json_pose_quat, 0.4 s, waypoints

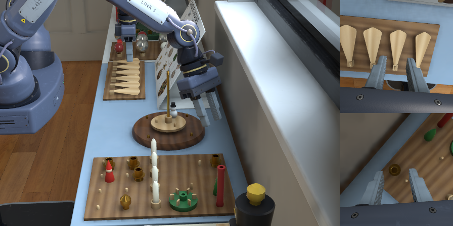R 608 -354 146, 30 -29 -91, -70 -71 0, 38. L 393 185 124, 0 0 -100, 0 -100 0, 30. Base. Camera 442 -1519 743, 5 90 -44, 100 -6 -1
{"right": {"position": [0.608, -0.354, 0.146], "rotation": [0.081, 0.903, -0.371, 0.199], "gripper": 0.038}, "left": {"position": [0.393, 0.185, 0.124], "rotation": [0.000, -1.000, 0.000, 0.001], "gripper": 0.030}, "base": [0.000, 0.000, 0.000]}

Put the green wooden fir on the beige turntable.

{"right": {"position": [0.610, -0.456, 0.113], "rotation": [0.079, 0.909, -0.357, 0.201]}, "left": {"position": [0.394, 0.185, 0.124], "rotation": [0.001, -1.000, 0.000, 0.001]}}
